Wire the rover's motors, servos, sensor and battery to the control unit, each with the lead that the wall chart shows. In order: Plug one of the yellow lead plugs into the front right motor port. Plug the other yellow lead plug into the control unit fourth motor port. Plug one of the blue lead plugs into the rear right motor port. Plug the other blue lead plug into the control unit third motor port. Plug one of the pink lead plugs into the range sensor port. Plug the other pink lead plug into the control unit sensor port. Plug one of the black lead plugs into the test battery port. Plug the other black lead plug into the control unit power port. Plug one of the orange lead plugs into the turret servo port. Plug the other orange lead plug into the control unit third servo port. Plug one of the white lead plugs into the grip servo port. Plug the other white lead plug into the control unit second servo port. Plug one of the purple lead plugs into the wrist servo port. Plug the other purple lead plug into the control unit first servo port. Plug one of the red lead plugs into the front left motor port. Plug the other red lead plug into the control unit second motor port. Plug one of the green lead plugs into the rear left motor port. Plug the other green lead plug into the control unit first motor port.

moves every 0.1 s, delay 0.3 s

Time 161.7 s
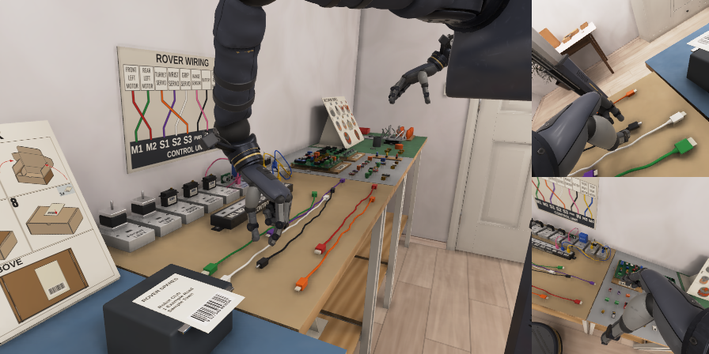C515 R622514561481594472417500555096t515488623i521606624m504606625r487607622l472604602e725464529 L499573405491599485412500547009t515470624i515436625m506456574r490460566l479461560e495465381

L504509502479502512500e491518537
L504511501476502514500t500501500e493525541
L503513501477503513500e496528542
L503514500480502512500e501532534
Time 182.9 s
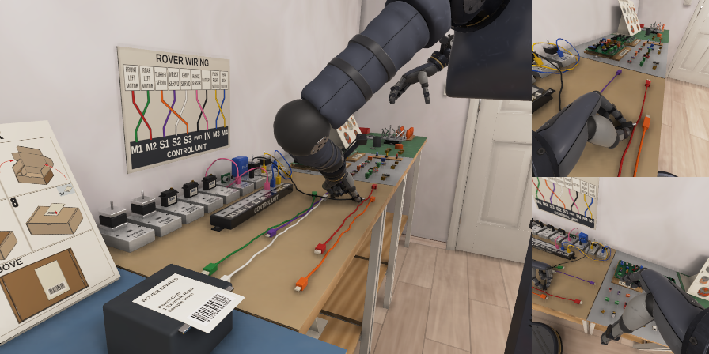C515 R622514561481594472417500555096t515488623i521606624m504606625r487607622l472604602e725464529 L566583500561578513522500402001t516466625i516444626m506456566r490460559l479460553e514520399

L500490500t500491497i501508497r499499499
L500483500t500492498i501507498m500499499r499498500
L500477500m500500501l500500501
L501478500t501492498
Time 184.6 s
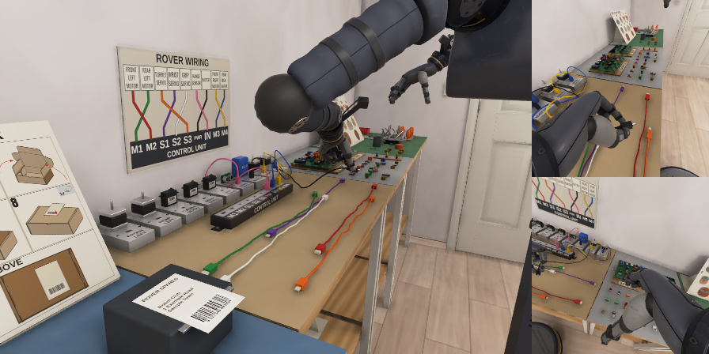C515 R622514561481594472417500555096t515488623i521606624m504606625r487607622l472604602e725464529 L557555500544589507509503400002t516466625i516443626m506455564r490458558l478459552e502505400

L456479495505517532500t501487496i502513496
L456487495507516531500t501491497i502509497
L455495494509516530500t500493498i501508497l501500500
L455503494511517530500m500500501r500501501l501500501
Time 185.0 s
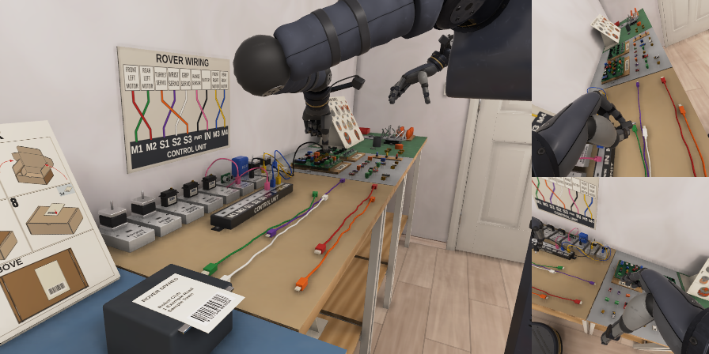C515 R622514561481594472417500555096t515488623i521606624m504606625r487607622l472604602e725464529 L537542498501600505482505402001t516466624i516443626m507455563r490457556l478459551e496492399

L455510493513517529500t501492498
L455521493513516528500
L456533494513515526500t501490497i501510497
L467543495510512520500t501491498i501508498
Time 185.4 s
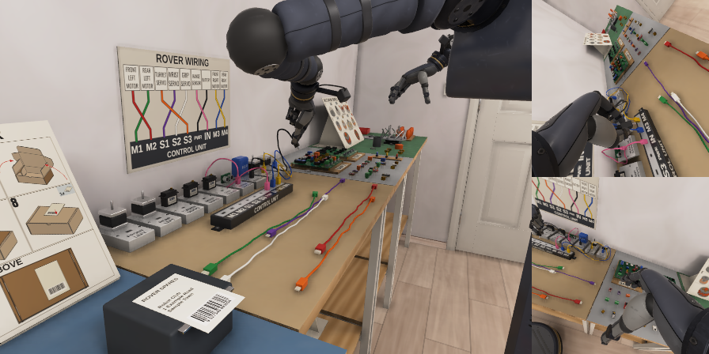C515 R622514561481594472417500555096t515488623i521606624m504606625r487607622l472604602e725464529 L518540497465592520460505408002t516466624i516443626m507455563r490457556l478459551e495487392

L483549496506507511500t501490497i502510497
L495546498502503504500t501489497i502512496m500500499r500499499l500500499
L500536500t501490497i502510496
L501523500t501492498i501509497
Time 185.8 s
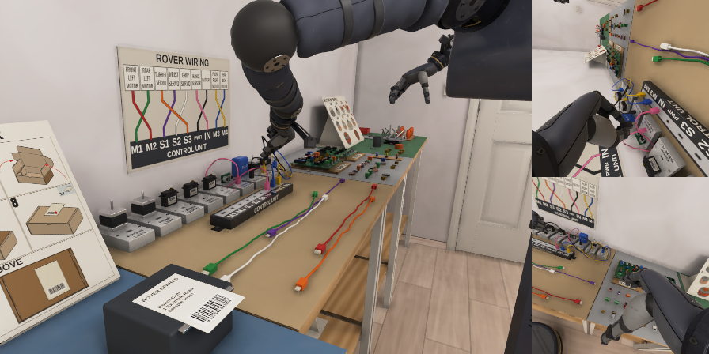C515 R622514561481594472417500555096t515488623i521606624m504606625r487607622l472604602e725464529 L499554495442567546439501421002t516466625i516443626m507455564r490458557l478459552e500491383

L501514500t501493498i501508498m500500501r500500501l501500501
L500506500
hold
L500500500i501508497m500500501
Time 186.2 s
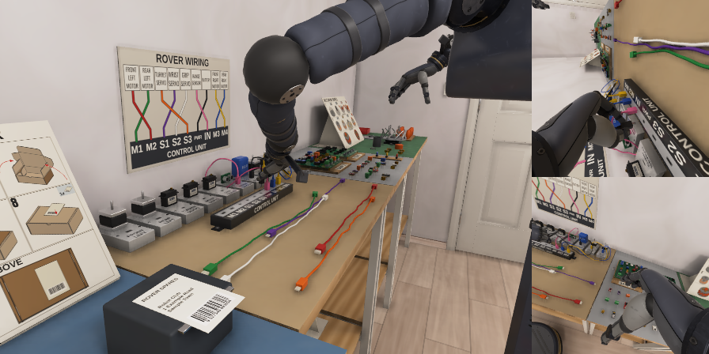C515 R622514561481594472417500555096t515488623i521606624m504606625r487607622l472604602e725464529 L499568495441566547438501422002t516466625i516443626m507455563r490457556l478459551e503500384

hold
hold
hold
L500503501
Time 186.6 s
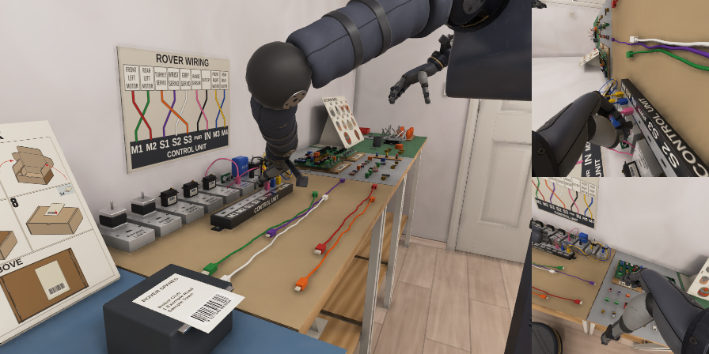C515 R622514561481594472417500555096t515488623i521606624m504606625r487607622l472604602e725464529 L499569495441566547438501422002t516466625i516443626m507455565r490457558l479459552e503500384

L500505502
L500506501
L499505500
L499504499
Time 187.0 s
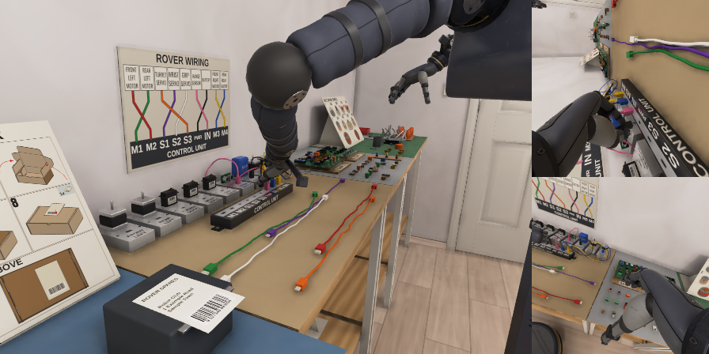C515 R622514561481594472417500555096t515488623i521606624m504606625r487607622l472604602e725464529 L499570495441566547438501422002t516466625i516443626m507455565r490457558l479459552e504501384

L499503499501500500500
L499503499502500499500
L500504499
Lt501491497i501509497
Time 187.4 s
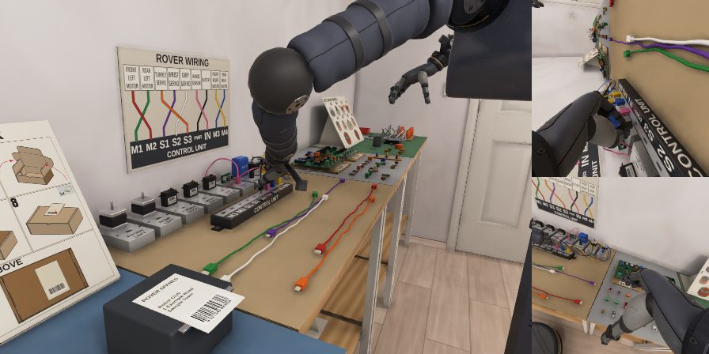C515 R622514561481594472417500555096t515488623i521606624m504606625r487607622l472604602e725464529 L499572495441566547438501422002t516466625i516443626m507455565r490457558l479459552e504502384

Lt502489497i502511497m500500499r500500499
L499502500t502488497i502512496m500500498l500500499
Lt502487496i502514495
Lt502486495i502515494r500500499
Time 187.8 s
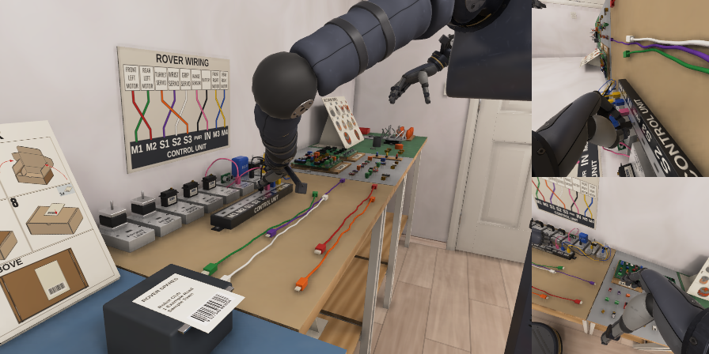C515 R623514561481594472417500555096t515488623i521606624m504606625r487607622l472604602e725464529 L499572495442565549438503422002t516466624i516443626m507455565r490457558l479459552e505504383

Lt503485495i503516494
Lt503481493i504519492
L499503499500499499500t504471487i506529485
L499506499501498499500t505465483i506535480
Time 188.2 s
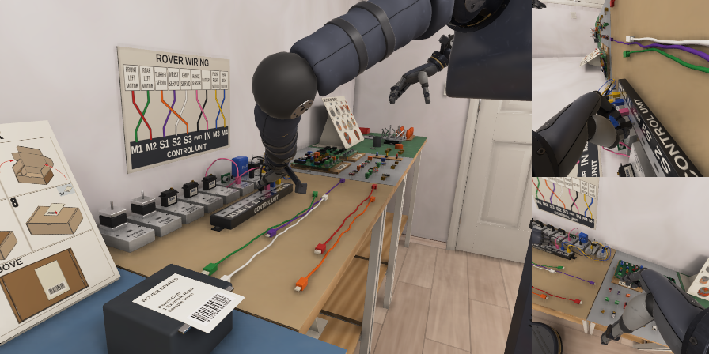C515 R623514561481594472417500555096t515488623i521606624m504606625r487607622l472604602e725464529 L499572495442565549438503422001t516466624i516443626m507455563r490457557l478459551e505504383

L498507498i504536479
L498507497500498499500i507535480
L498508498500498499500t508465483
L498509498500498499500
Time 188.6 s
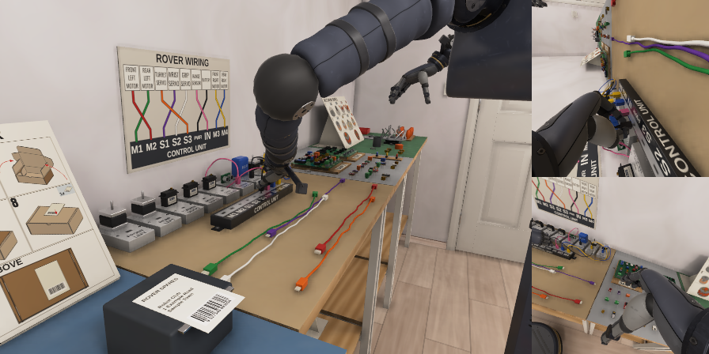C515 R623514561481594472417500555096t515488623i521606624m504606625r487607622l472604602e725464529 L499573496442565549439505421000t514465624i516444626m507455563r490457556l478459551e507505383

L497510498500498499500
L497511497
L497511497
L497510498499499500500
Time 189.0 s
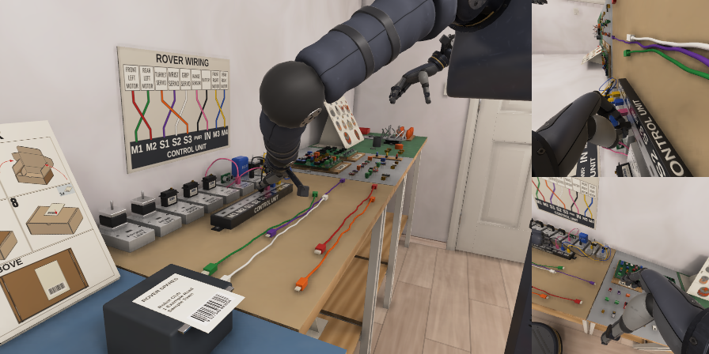C515 R623514561481594472417500555096t515488623i521606624m504606625r487607622l472604602e725464529 L499574495441565549441506420000t514464624i516443626m507455563r490457556l478459551e509508382

hold
hold
L497508498501499498500
L497510498502498497500
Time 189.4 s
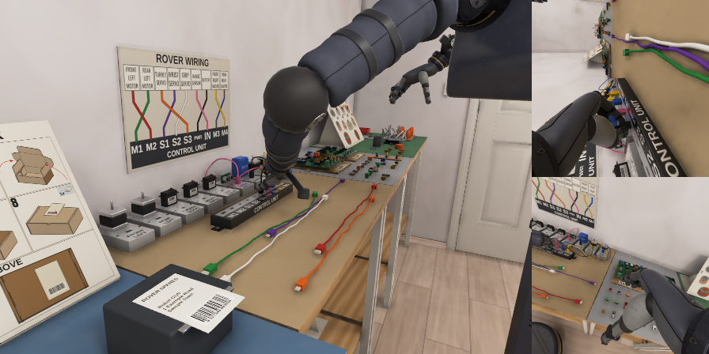C515 R623514561481594472417500555096t515488623i521606624m504606625r487607622l472604602e725464529 L499575495441565549441507419000t514464624i516443626m507455563r490457556l478459551e510509382

L497511498497498500500t510466483i508535480
L497511498493499504500
L497510498495499502500
L496511498500499498500
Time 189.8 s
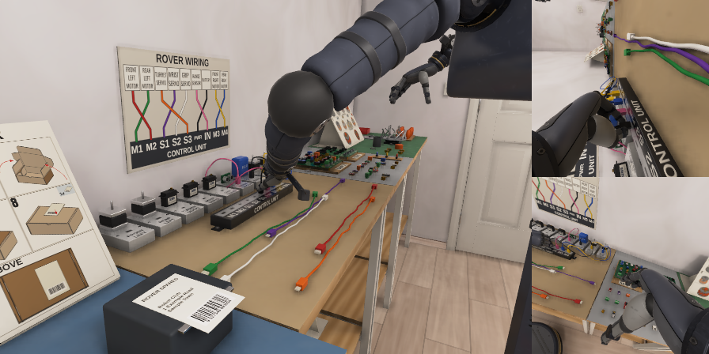C515 R623514561481594472417500555096t515488623i521606624m504606625r487607622l472604602e725464529 L499575495442564550442510419000t513464624i516443626m507455563r490457556l478459551e511511381

L496511497t506466483
hold
hold
hold
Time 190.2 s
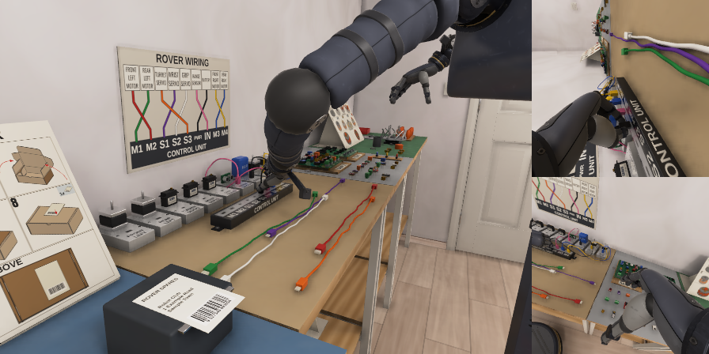C515 R623514561481594472417499555096t515488623i521606624m504606625r487607622l472604602e725464529 L499575495440564548443507418000t513464624i516443626m507455563r490457556l478459551e511510382

hold
hold
Le505506499
Le509510498
Le510510498
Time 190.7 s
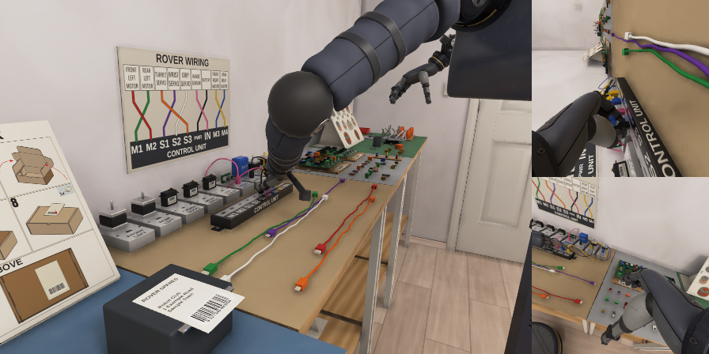C515 R623514560481594472417499555096t515488623i521606624m504606625r487607622l472604602e725464529 L499575495440564548443508418000t511463623i516443626m507455563r490457556l478459551e511510381

Le509510498
Le509510498
Le510510498
Le510510499
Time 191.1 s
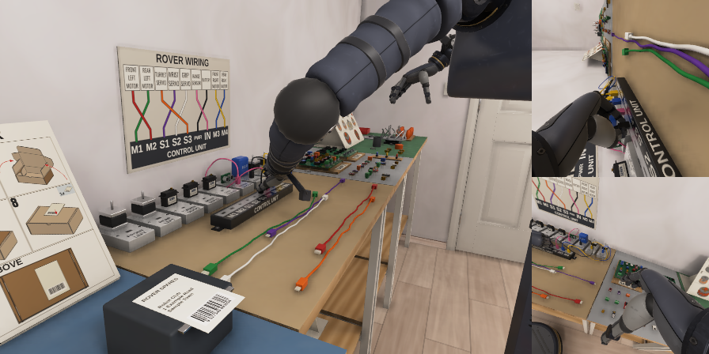C515 R623514560481594472417499555096t515488623i521606624m504606625r487607622l472604602e725464529 L499575495440564548443508418000t511463623i516442626m507455563r490457556l478459551e513513380

Le511510499
Lt510467484e512511499
L496509498e513512500
Le515513500
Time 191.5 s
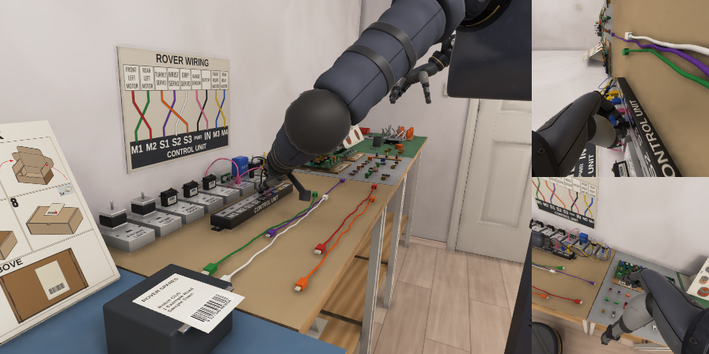C515 R623514560481594472417499555096t515488623i521606624m504606625r487607622l472604602e725464529 L499575495440564548443508418000t511463623i516442626m507455563r490457556l478459551e519518379

Le517514501
Le519516501
Le522517503
Le526519504
